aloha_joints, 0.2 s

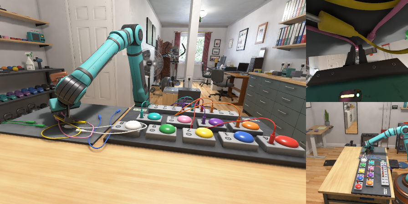R joints -3 13 109 -46 87 129, 669 -132 26, -28 -74 -62, 93 -36 0, 11. Base. Camera 1115 511 289, -89 -35 -29, -38 92 3
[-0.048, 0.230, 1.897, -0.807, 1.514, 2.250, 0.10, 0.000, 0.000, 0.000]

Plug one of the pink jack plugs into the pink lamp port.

[-0.063, 0.191, 1.885, -0.788, 1.523, 2.196, 0.00, 0.000, 0.000, 0.000]
